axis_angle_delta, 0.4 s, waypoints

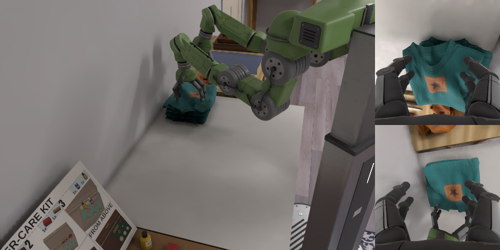R 679 133 205, 22 22 -95, -81 -50 -30, 110, tips 18 -63 147, 18 63 147, -18 62 147, -18 -63 147. L 573 242 120, -9 -7 -99, 78 62 -11, 102, tips 19 59 147, 18 -59 147, -18 -59 147, -18 59 147. Base. Camera -579 984 916, 70 -43 -57, -56 -83 -5

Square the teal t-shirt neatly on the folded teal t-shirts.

right position: 0.0 0.0 0.0; gripper: 11.0; thumb: 0.0 0.0 0.0; index: 0.0 0.1 0.0; middle: 0.0 0.0 0.0; ring: 0.0 0.0 0.0
left position: 0.1 0.2 -0.4; rotation: -0.42 0.91 -0.02 1.4; gripper: 10.9; thumb: 0.0 0.3 0.0; index: 0.0 -0.4 -0.1; middle: 0.0 -0.4 0.0; ring: 0.0 0.4 -0.1
base: 0.0 0.0 0.0
